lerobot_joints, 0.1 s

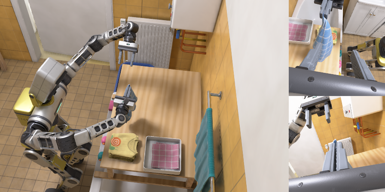R joints 126 15 -125 81 -118 -42 65, 493 128 1237, 3 100 7, 100 -3 -3, 2. L joints 127 50 -91 56 -31 108 -58, 442 271 1288, -1 -77 -63, -100 2 -1, 60. Torso joints 370. Base. Camera 720 -892 2484, -8 62 -78, 98 18 4
{"right_j1.pos": 125.9, "right_j2.pos": 15.1, "right_j3.pos": -125.4, "right_j4.pos": 81.2, "right_j5.pos": -118.0, "right_j6.pos": -42.5, "right_j7.pos": 65.1, "right_grip.pos": 2, "left_j1.pos": 127.4, "left_j2.pos": 50.5, "left_j3.pos": -90.8, "left_j4.pos": 55.7, "left_j5.pos": -31.4, "left_j6.pos": 108.4, "left_j7.pos": -58.0, "left_grip.pos": 54, "t1.pos": 369.8, "forward.pos": 0.0, "left.pos": 0.0, "turn_left.pos": 0.0}

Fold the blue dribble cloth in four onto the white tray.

{"right_j1.pos": 129.8, "right_j2.pos": 16.0, "right_j3.pos": -126.8, "right_j4.pos": 84.1, "right_j5.pos": -116.5, "right_j6.pos": -34.4, "right_j7.pos": 65.6, "right_grip.pos": 0, "left_j1.pos": 127.0, "left_j2.pos": 57.3, "left_j3.pos": -90.5, "left_j4.pos": 64.0, "left_j5.pos": -32.8, "left_j6.pos": 100.3, "left_j7.pos": -54.8, "left_grip.pos": 54, "t1.pos": 369.8, "forward.pos": 0.0, "left.pos": 0.1, "turn_left.pos": 0.0}
